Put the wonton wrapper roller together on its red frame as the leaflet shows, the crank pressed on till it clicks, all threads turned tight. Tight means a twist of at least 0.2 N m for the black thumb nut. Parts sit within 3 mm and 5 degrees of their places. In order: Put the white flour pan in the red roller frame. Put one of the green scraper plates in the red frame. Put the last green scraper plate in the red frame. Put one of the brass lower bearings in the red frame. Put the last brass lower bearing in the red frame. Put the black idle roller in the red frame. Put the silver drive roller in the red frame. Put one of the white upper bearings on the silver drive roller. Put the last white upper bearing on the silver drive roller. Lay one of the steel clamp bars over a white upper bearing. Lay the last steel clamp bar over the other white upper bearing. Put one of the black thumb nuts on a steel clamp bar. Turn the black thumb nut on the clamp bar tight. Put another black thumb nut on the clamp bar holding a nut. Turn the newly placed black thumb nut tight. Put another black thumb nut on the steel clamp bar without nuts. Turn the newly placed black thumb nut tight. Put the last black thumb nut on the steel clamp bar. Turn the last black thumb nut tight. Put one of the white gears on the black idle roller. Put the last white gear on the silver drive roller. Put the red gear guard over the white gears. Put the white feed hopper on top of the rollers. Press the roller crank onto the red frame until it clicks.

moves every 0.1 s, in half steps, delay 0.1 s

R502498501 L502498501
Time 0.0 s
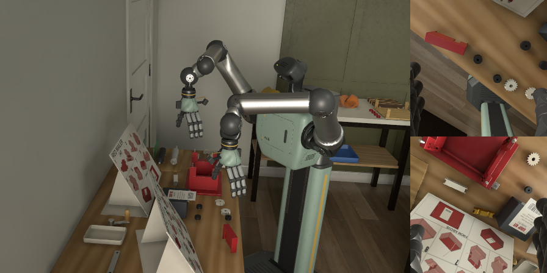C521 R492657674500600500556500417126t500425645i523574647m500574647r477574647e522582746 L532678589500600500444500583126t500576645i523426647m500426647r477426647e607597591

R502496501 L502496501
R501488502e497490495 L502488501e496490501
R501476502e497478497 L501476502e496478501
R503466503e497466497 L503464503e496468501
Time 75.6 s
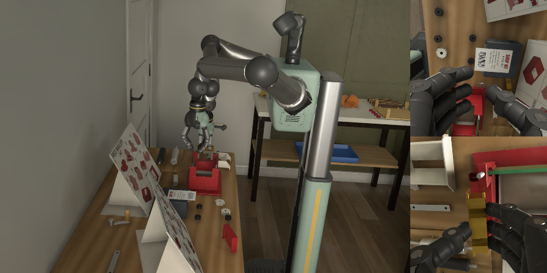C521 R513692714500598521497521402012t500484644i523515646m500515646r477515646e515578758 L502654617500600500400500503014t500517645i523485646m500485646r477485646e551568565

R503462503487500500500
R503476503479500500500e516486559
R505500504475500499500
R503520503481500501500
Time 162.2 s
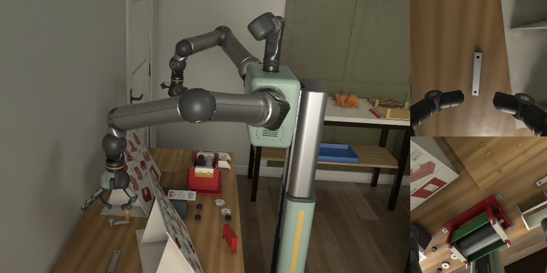C521 R476654720500600500552500585126t500418642i523604628m500580644r477601630e529568770 L439694546501600500600499497030t500525629i523399631m500477631r477398629e502592522

L500586458e495560494
L501586463
L504586466499500502500
L502580473
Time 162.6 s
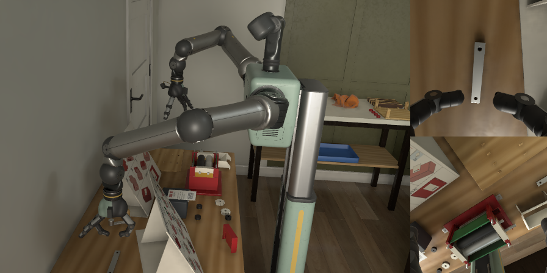C521 R476654720500600500552500585126t500418642i523604628m500580644r477601630e529568770 L439711538501600500600499498030t500525629i523399631m500477631r477398629e501604522

L503570484
L502552494
L502526499
hold
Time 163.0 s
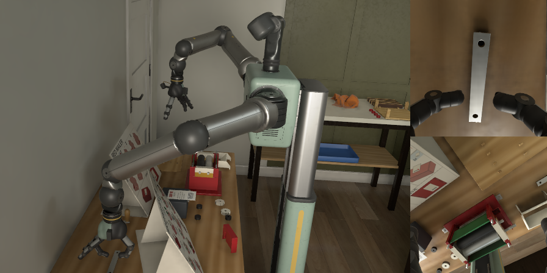C521 R476654720500600500552500585126t500418642i523604628m500580644r477601630e529568770 L439725534500600500600500498030t500525629i523399631m500477631r477398629e500611524

hold
hold
hold
hold
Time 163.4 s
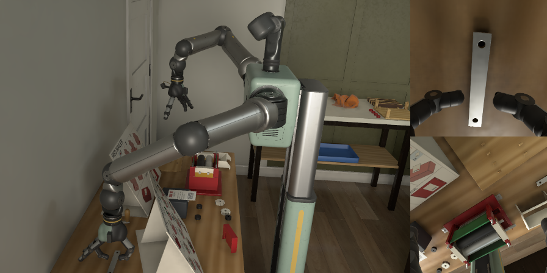C521 R476654720500600500552500585126t500418642i523604628m500580644r477601630e529568770 L439726534500600500600500498030t500525629i523399631m500477631r477398629e500611524

L500502500
L502506501
L502508501
L502508499
L502510499
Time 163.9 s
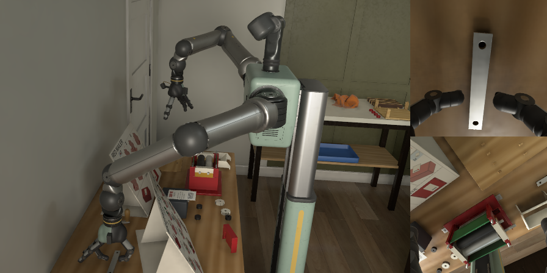C521 R476654720500600500552500585126t500418642i523604628m500580644r477601630e529568770 L439727534500600500600500498030t500525629i523399631m500477631r477398629e499612525

L502510499
L502508501
L502508501
L502510501
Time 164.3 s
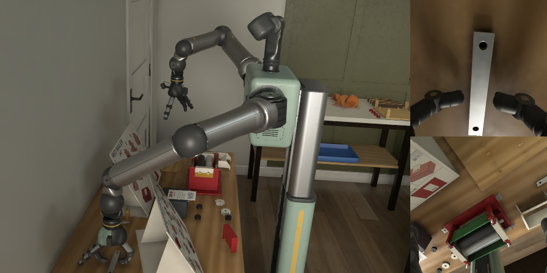C521 R476654720500600500552500585126t500418642i523604628m500580644r477601630e529568770 L439730534500600500600500498030t500525629i523399631m500477631r477398629e499614526

L502508501
hold
L502498501i500498498
Li500497497
